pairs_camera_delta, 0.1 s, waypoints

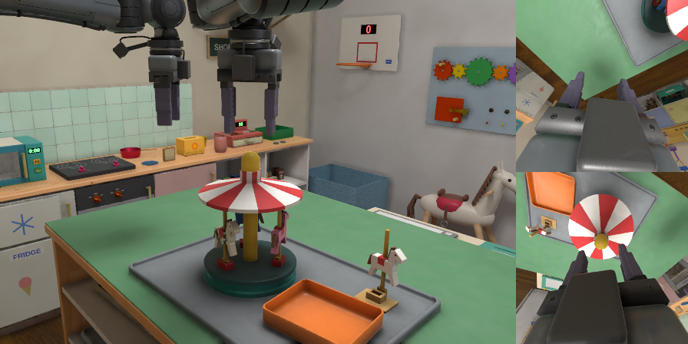R -14 -76 732, -1 96 27, -97 -7 25, 59. L -184 -114 912, -1 96 27, -4 27 -96, 63. Base. Camera 398, 1 -96 -27

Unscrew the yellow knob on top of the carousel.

R: position x=+0 y=+3 z=+1 rotation rx=+0.0 ry=+1.0 rz=+0.3 | L: position x=+0 y=+0 z=+0 | base forward=+1 left=+1 turn_left=+0.0
